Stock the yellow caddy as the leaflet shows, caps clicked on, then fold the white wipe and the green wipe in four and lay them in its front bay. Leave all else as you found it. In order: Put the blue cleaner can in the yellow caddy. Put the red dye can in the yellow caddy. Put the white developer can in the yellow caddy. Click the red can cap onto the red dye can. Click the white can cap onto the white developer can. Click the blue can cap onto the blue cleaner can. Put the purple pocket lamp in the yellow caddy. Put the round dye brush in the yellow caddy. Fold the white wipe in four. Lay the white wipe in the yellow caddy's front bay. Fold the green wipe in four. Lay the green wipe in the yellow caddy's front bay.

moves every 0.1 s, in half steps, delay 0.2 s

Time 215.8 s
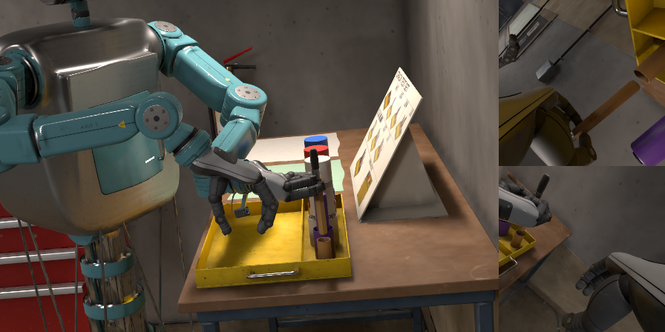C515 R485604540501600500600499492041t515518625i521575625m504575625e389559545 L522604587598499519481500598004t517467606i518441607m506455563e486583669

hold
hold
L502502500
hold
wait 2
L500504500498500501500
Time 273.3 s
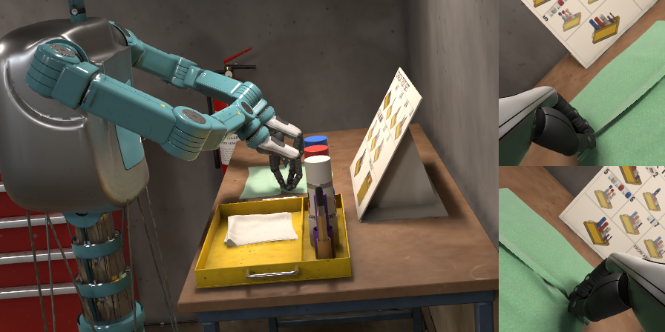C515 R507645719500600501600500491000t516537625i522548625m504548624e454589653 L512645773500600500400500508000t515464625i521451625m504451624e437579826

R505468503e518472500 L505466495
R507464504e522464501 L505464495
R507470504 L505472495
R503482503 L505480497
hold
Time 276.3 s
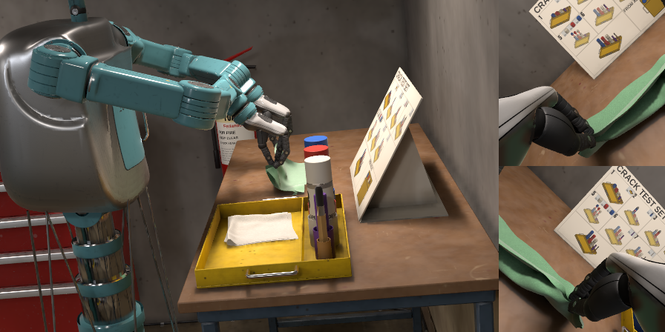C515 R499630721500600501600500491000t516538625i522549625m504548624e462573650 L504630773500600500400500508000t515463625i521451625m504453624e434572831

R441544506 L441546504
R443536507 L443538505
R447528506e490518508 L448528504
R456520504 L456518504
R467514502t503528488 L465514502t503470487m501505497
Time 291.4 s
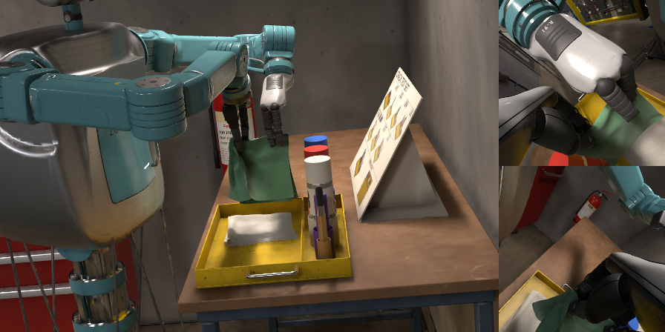C515 R483597649500600500514500599000t514536625i522550626m505552626e454556559 L502596646500600501514499599000t516464626i522450626m504450625e493560738

hold
hold
hold
hold
hold
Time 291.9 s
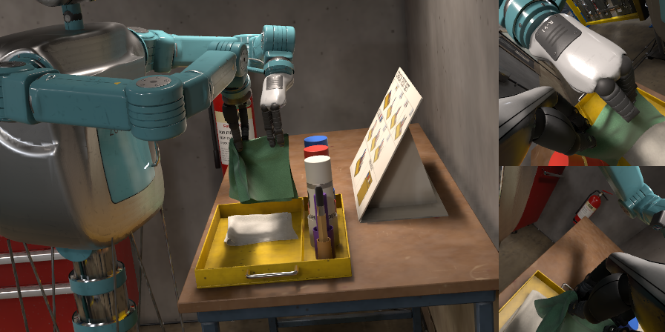C515 R483597648500600500514500599000t514536625i522550626m505552626e454556559 L502596646500600501514499599000t516464626i522450626m504450625e493560738

hold
hold
hold
hold
hold
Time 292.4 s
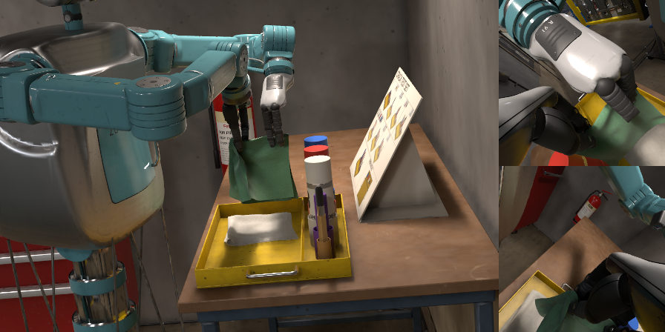C515 R483597648500600500514500599000t514536625i522550626m505552626e454556559 L502596646500600501514499599000t516464626i522450626m504450625e493560738

hold
hold
hold
R497500485 L497500485
R494500464 L494500466
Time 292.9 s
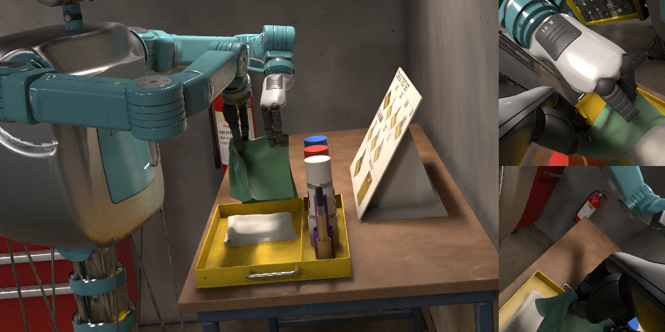C515 R483597648500600500514500599000t514536625i522550626m505552626e454556559 L502596646500600501514499599000t516464626i522450626m504450625e493560738

R489502434500498500500 L491502434500498500500
R487502408500496500500 L487502410
R485502393 L484502395500496500500
R484502389500498502500 L483502391
R484502389500496502500e433498428 L483502391
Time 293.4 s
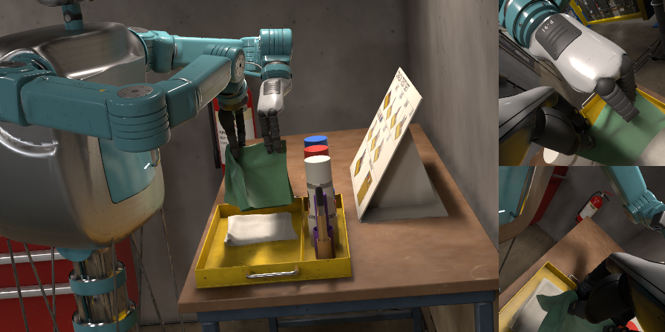C515 R480597630500600500513500599000t514536625i522550626m505552626e445558544 L499597628500600501513499599000t516464626i522450626m504450625e498562721

R484502389 L483502391499498498500e508492401
R484502389498496500500 L483502391498496500500
R482502389 L483502391498496500500
R484502389500498502500 L483502391498496500500
R484502389500498502500 L485502391
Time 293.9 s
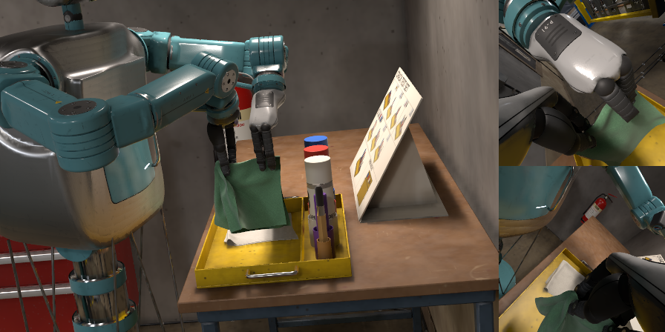C515 R476597601500600500510500600000t514536625i522550626m505551626e426558528 L495597599500600501510499599000t516464625i522450626m504450625e499561693

R484508395498496501500 L486506396499498498500
R486512404e446492477 L486512404499498498500e466482410
R491524420 L490522421498498500500e470472429
R494534439 L496534441e474480446
R498546473 L500544473496498499500e487504478
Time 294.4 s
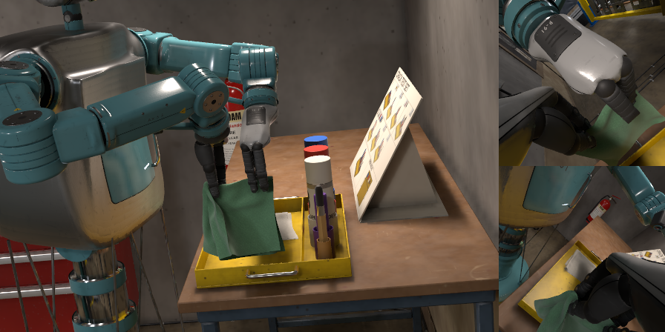C515 R472599577500600499508501600000t514536625i522550626m505551626e413557521 L491599575500600501508499600000t516464625i522450625m504450625e493559672

R501548504496500501500 L503550505e503522513
R503546538494500501500 L505548538494500501500e520536546
R504542559494500501500 L506544559494500501500e528540571
R506540569494500501500 L506540567494500501500
R506540569494500501500 L506540569494500501500
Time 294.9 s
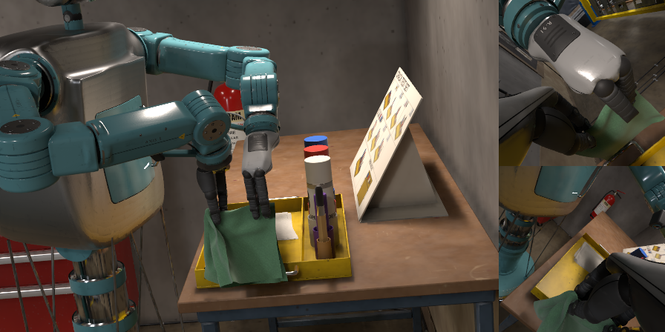C515 R472611576499600497508503600000t514536625i522550626m505551626e410560521 L491611575500600498508502600000t516464625i522450626m504450625e491560669

R504542569494500501500 L504542569494500501500
R504542567492500500500 L504544567491500502500
R505544563488500499500 L505544563489502502500
R504546559485500501500 L506546561485502503500
R504548559484500500500 L504550559483500502500
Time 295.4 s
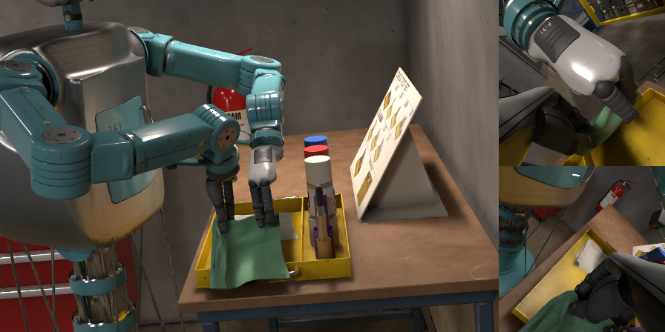C515 R473622593498599490507510599000t514536625i522550626m505551626e421566527 L493622592500600490507510599000t516464625i522450625m504450625e496569690

R504550559482500500500 L504552559481500502500
R502550558479500501500 L505552557481500502500
R503550556479500501500e552516556 L505550557481500502500
R503544554482500500500e549514559 L505546555481500502500
R504538552484500500500e544514558 L506540553483500502500
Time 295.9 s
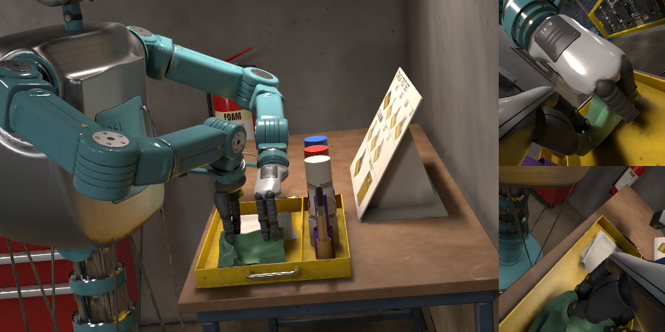C515 R474636609497596471507529596000t514536625i522550625m505551626e438573542 L494636608498596473508527596000t516464625i522450625m504450625e493581714

R503524546487500501500 L503526546487500501500e487504546
R504512536492500500500 L504512536492500500500e491498537
R501504521 L501504521496500501500e495498521
hold
R500500500500500500500 L500502500500500500500
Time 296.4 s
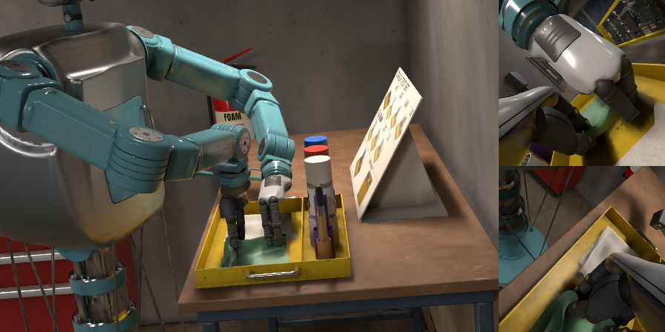C515 R475642620497592462507538592000t514536625i522550625m505551626e446575553 L495641618498593463507537592000t516464625i522450626m504450625e489583725

hold
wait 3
R500498500
R500498502
hold
hold
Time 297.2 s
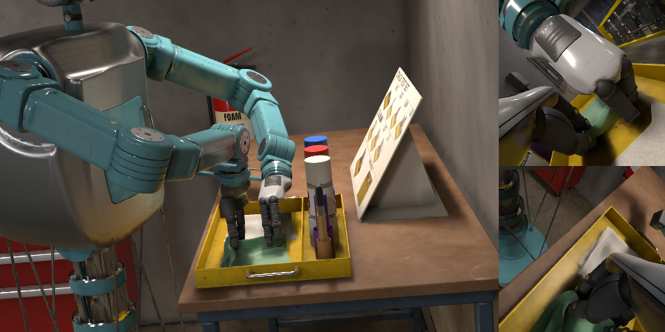C515 R475642620497592462507538592000t514536625i522550625m505551626e446575553 L495641618497593463507538592000t516464625i522450625m504450625e489583725

hold
Rt503527489i498484493m499492495 Lt502472488i497517492m501507496
Rt502513495i499498498m499501498 Lt501487494i498503497m501497498
Rt501497499i501513501m499512499 Lt500504498i499486501m500486500
Rt502490500i502517501m500515500 Lt500510499i500482501m500485500
Rt501487500i501517499m500514500 Lt500514501i500483500m500486501
Rt500492500i500508499m500506500 Lt500508501i500493499m500494500
